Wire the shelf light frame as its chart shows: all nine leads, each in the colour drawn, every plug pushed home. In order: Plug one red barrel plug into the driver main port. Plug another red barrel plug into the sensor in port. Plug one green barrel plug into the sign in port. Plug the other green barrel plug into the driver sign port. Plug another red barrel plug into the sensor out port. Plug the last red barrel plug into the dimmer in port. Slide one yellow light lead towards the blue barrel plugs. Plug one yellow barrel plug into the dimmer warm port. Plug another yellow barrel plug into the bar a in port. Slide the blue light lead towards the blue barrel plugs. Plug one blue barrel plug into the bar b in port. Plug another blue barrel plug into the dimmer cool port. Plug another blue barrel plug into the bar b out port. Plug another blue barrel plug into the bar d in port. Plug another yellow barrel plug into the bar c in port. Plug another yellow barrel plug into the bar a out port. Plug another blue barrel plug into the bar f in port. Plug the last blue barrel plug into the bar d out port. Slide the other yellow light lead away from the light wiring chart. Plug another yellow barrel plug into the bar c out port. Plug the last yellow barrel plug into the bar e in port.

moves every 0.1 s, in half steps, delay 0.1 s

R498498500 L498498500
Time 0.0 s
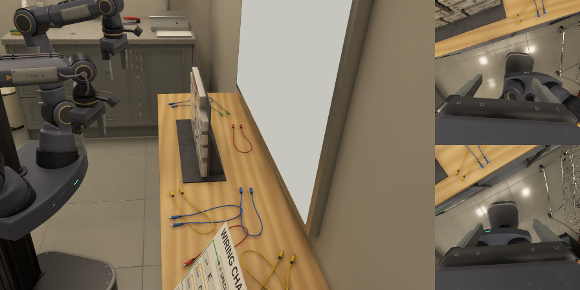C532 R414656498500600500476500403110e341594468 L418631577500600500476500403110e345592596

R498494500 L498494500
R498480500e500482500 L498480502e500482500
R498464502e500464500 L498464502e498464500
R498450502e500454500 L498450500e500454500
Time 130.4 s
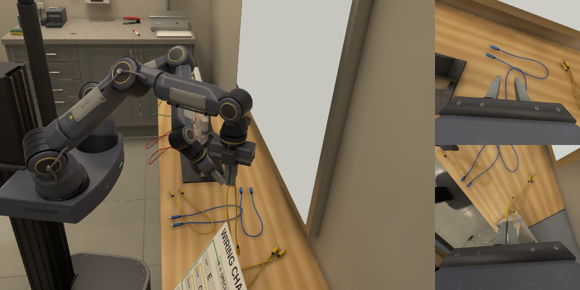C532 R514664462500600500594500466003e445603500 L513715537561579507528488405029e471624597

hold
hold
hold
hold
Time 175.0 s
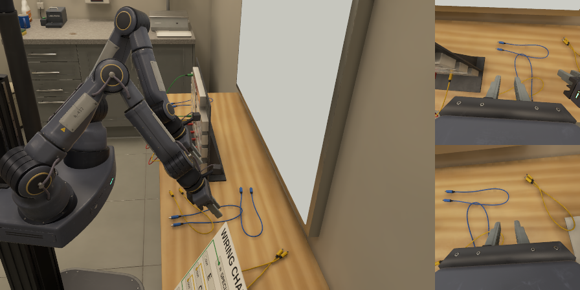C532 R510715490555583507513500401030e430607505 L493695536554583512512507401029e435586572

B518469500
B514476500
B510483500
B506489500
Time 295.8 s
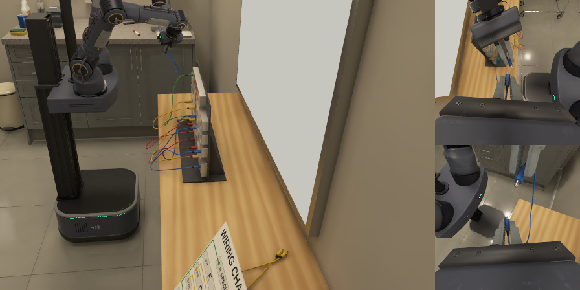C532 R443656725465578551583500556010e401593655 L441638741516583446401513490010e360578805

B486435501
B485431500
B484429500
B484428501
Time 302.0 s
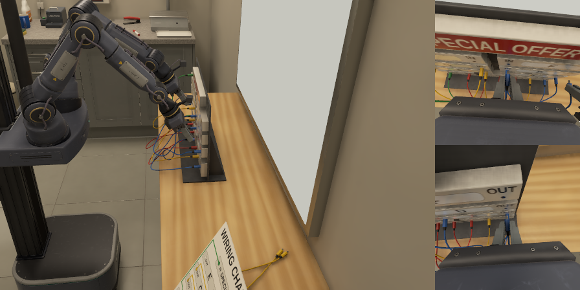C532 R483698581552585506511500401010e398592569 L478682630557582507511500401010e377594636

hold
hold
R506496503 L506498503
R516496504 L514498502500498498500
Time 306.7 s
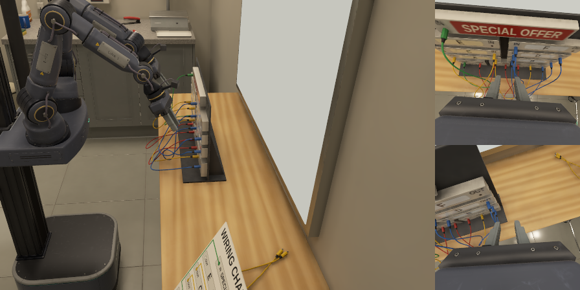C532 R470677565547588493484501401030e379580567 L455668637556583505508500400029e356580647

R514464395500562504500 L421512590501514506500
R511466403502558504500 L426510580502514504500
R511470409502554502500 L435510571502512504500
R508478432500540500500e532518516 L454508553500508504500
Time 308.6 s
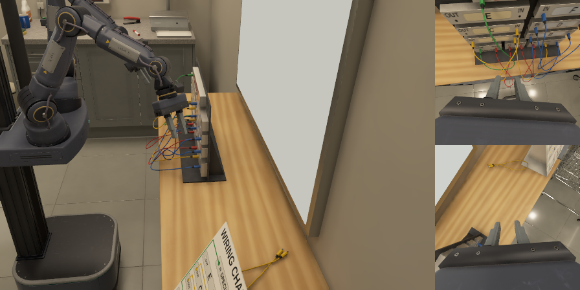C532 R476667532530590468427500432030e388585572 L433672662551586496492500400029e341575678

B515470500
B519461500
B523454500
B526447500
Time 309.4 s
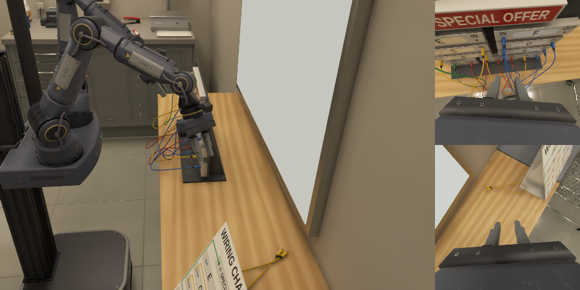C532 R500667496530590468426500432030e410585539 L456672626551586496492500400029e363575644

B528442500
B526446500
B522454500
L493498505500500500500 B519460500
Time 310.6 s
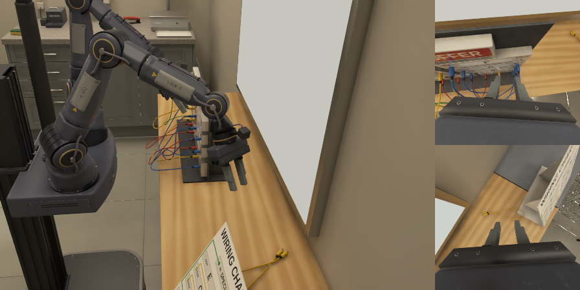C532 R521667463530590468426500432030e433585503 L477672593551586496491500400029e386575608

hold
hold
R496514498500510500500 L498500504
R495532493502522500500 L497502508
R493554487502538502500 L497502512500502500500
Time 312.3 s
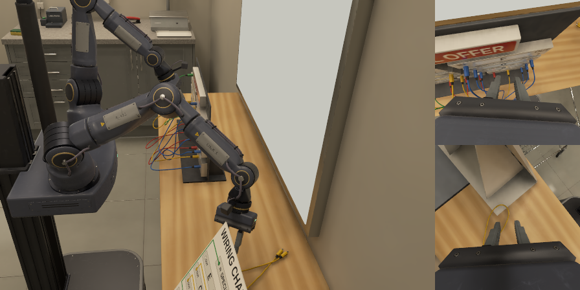C532 R515719451482593468412500548030e469626508 L476676605549587493485500401029e386576617

R495534493502524498500 L497500506
R496514496
R498502500
hold
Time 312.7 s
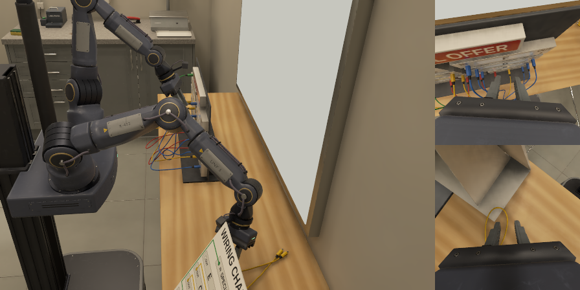C532 R514728450477594473424500565030e472634504 L476676607548587492485500401029e386576618

R498498500500500500500
hold
hold
R496514498500504500500
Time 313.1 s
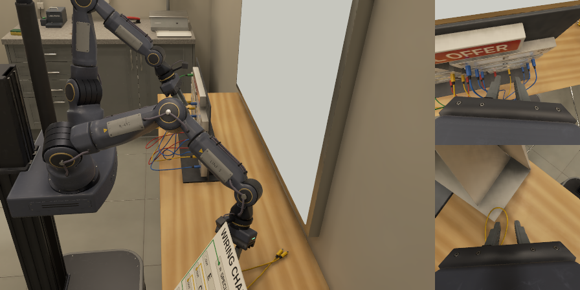C532 R514728450477594473424500565030e472634504 L476676607548587492485500401029e386576618

R495532493500506500500
R493546491500508500500
R493548491500510498500
R493542493
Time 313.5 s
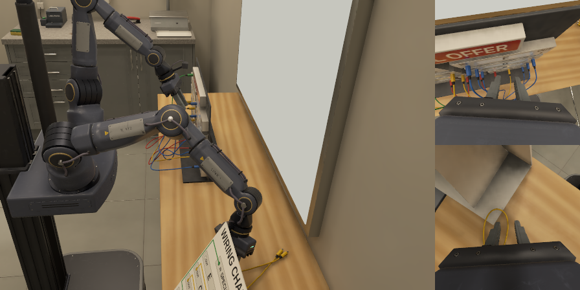C532 R513735448475593474427499569030e473638503 L476676607548587492485500401029e386576618

R494532495500504500500
R494522497
R494518497500502500470
R496510498
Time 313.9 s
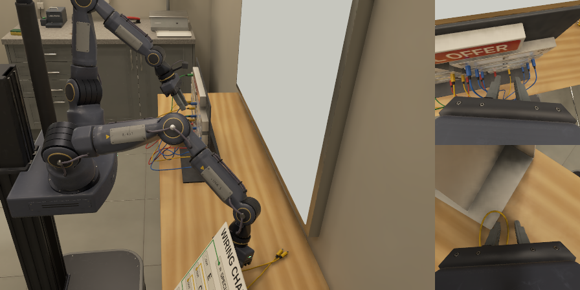C532 R512742447475594475429499571030e474644501 L476676607548587492485500401029e386576618

hold
R498500500
hold
hold
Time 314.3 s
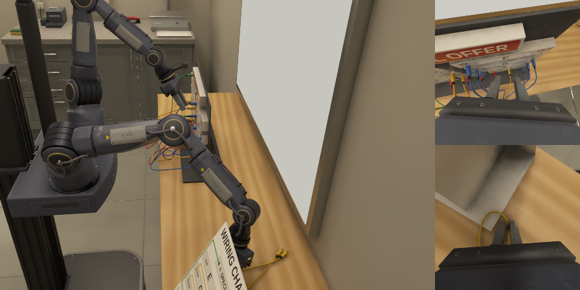C532 R512743447475594475430500571011e474645500 L476676607548587492485500401029e386576618

R496496502
R494478499
R494456497
R492436499
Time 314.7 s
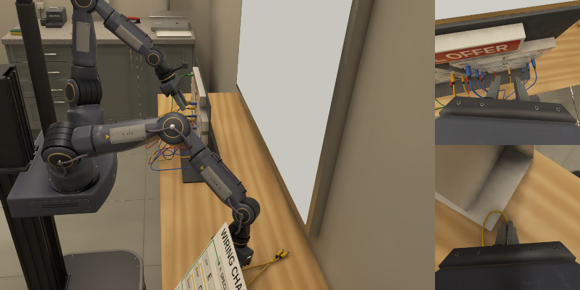C532 R512740447475594475430500571003e474643500 L476676607548587493485500401029e386576618

R492424503
R493418509500498500500
R497416512e481450524
R496402518498498500500
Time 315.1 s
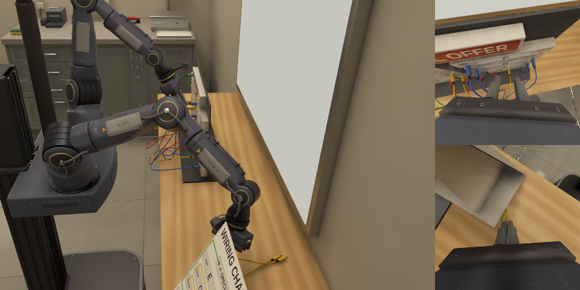C532 R511727447475594475429500571003e471632503 L476676607548587493485500401029e386576618

R497392524500498500500
R495388528500498500500
R493388527500498502500
R488384531500496502500
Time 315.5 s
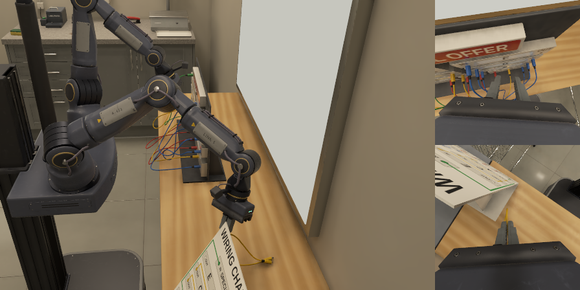C532 R510702453476594474428501569003e465618508 L476676607548587493485500401029e386576618

R484382534
R478380538500498500500
R474380537
R474382537
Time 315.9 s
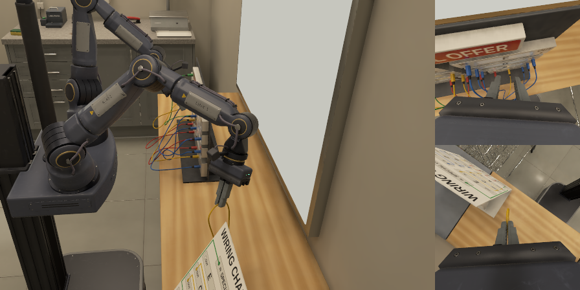C532 R507677460477594474426501568003e455605512 L476676607548587493485500401029e386576618

R476394536500498502500
R483422526
R488450517
R493476507
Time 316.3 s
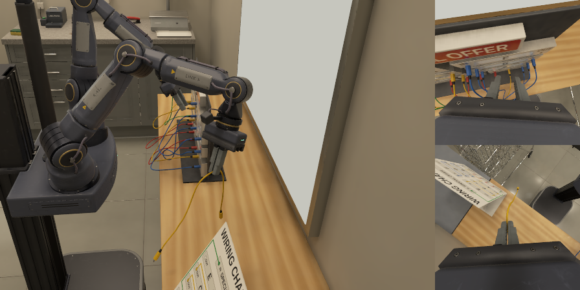C532 R503657467477594473425500567003e446595515 L476676607548587492485500401029e387576618

hold
hold
hold
hold
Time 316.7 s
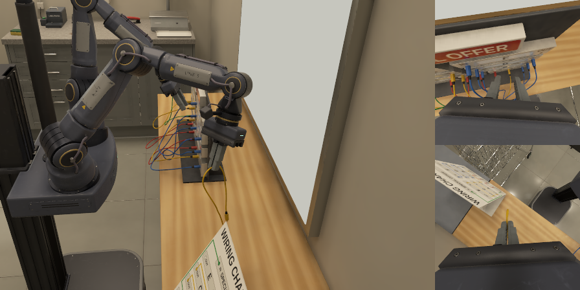C532 R502655467476593474426500567003e444595515 L476676607548587492485500401029e387576618

hold
hold
hold
R498498500
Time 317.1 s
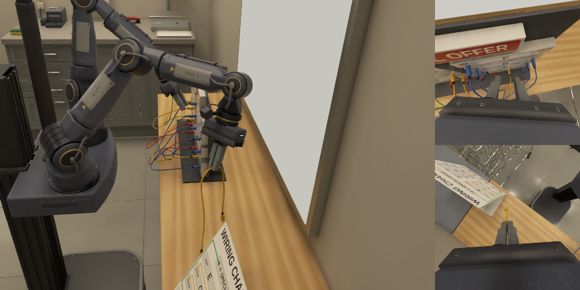C532 R502655467476593473426500567003e445595515 L476676607548587492485500401029e386576618

hold
hold
hold
hold
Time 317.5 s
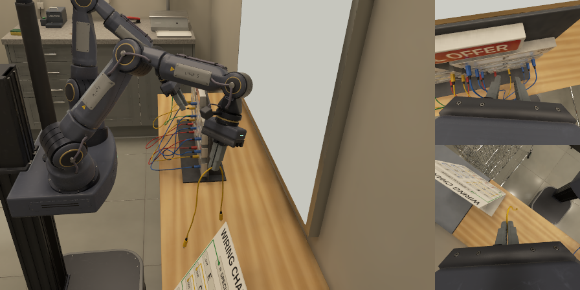C532 R502655467476593473426500567003e445595515 L476676607548587492485500401029e386576618

hold
hold
hold
hold
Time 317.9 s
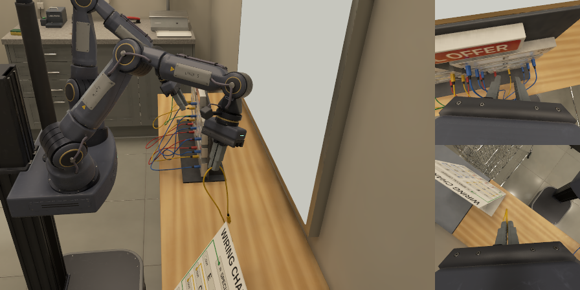C532 R502655467476593473426500567003e445595515 L476676607548587492485500401029e386576618

hold
hold
hold
hold
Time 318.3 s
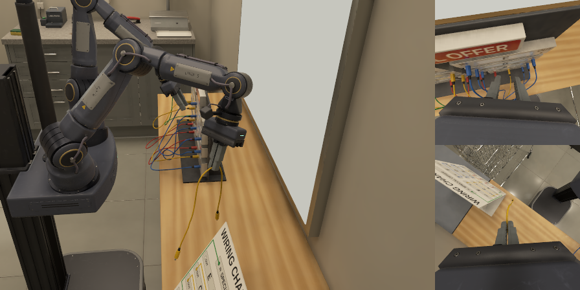C532 R502655467476593473426500567003e445595515 L476676607548587492485500401029e386576618

hold
hold
hold
hold
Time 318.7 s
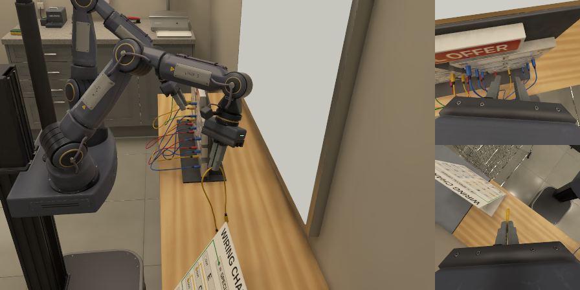C532 R502655467476593473426500567003e445595515 L476676607548587492485500401029e386576618

hold
hold
hold
hold
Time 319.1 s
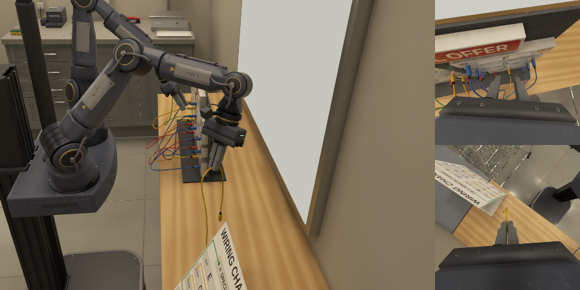C532 R502655467476593473426500567003e445595515 L476676607548587492485500401029e386576618

R507498523500488500500
R518498550500474500500e493502529
R533498582500458500500e489504543
R543496605500446500500
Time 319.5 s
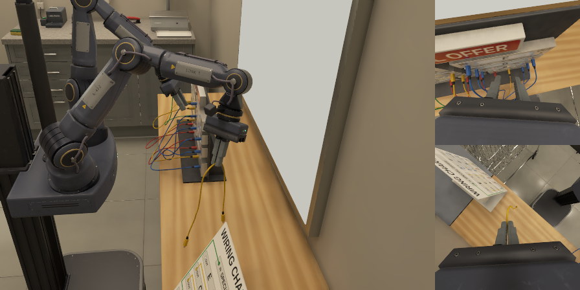C532 R505655474480593471418500557003e444595517 L476676607548587493485500401029e386576618

R547496620500440498500
R549496622500438498500
R550498626500436500500
R552498627500436500500
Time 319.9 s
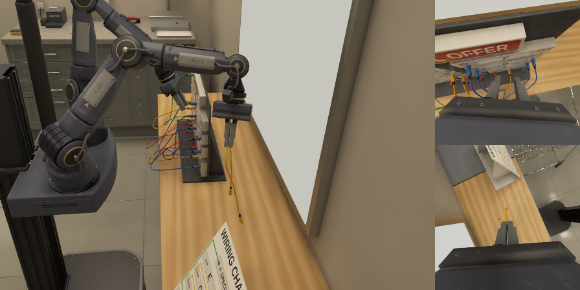C532 R515655500495593465401500515003e441595527 L476676607548587492485500401029e387576618

R552498627502436500500
R549500622502438500500
R537522601500442498500
R520546569500450498500
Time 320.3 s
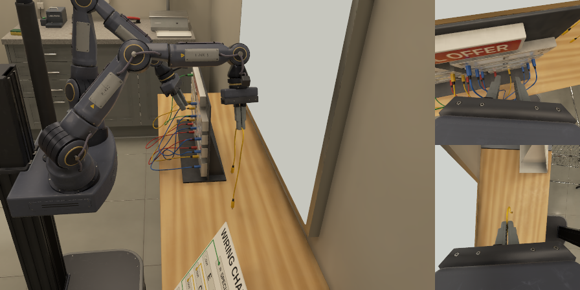C532 R525655524509593466403500474003e442600534 L476676607548587492485500401029e387576618

R494566517502468500500
R472576467e475482505
R459582437e474478499
R455580433500500498500
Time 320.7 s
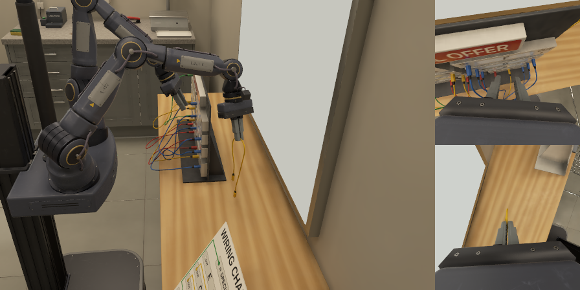C532 R524670528517594469412500452003e439599537 L476676607548587492485500401029e386576618

R450582426
R448582424
R448578424
R448580424
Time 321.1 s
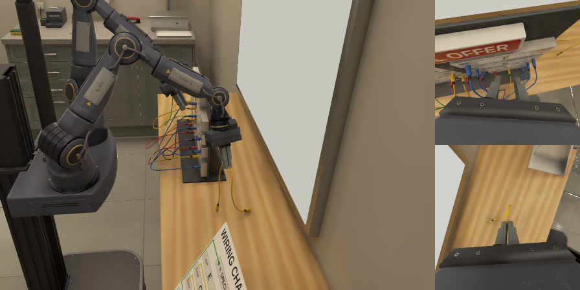C532 R515688512518593469413501451003e435595535 L476676607548587492485500401029e387576618

R448578426
R448578426
R448580426
R450580426
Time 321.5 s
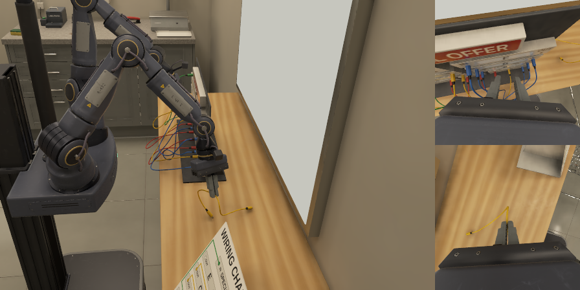C532 R505703498518593469413501452003e439595530 L476676607548587492485500401029e387576618

R452576428
R453570432
R458562441
R465554450
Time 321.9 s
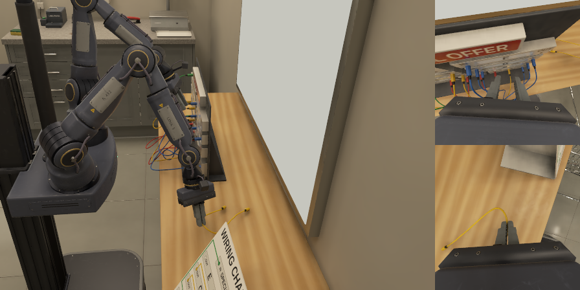C532 R494722481518593469412500452003e448600523 L476676607548587492485500401029e387576618

R467552452
R465554452
R467552452
R467550454
